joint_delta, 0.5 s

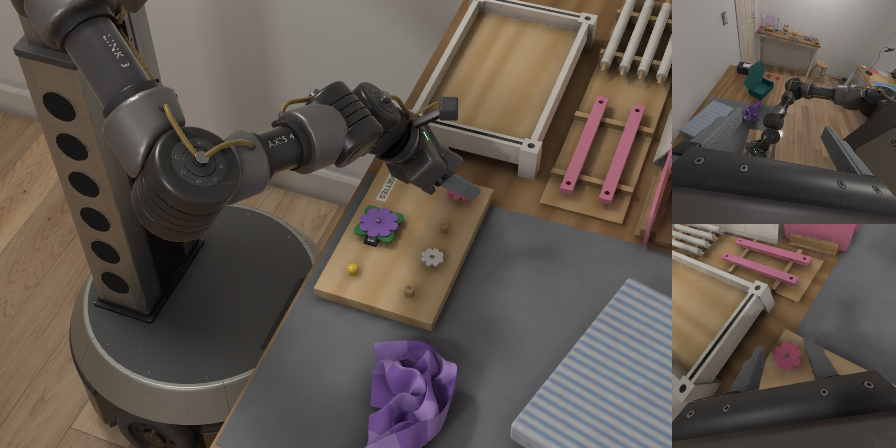R joints 62 35 -92 104 -28 -36 -91, 562 -94 862, 51 44 -74, 65 -76 0, 53. L joints 100 28 -47 105 -66 26 -81, 452 -2 1402, -4 -89 -45, -100 6 -2, 110. Torso joints 791. Camera 888 -1158 1994, -30 60 -74, 92 39 -5

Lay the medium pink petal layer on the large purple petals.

R489496488483528507478500
